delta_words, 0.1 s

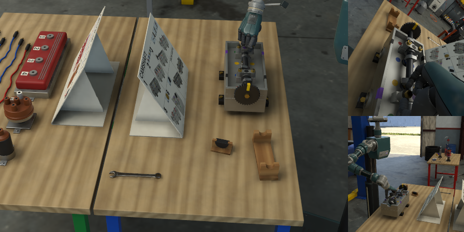R 304 1162 1799, 0 100 0, -37 0 -93, 12, tips 17 28 107, 17 66 108, 6 43 74, -10 40 66, -22 39 59. Base. Camera 1308, 0 64 77, 100 0 0

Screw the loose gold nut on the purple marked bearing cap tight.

R right 17 down 1 away 5t500500500i500499499m500500500r500500500l500500500 B500500500
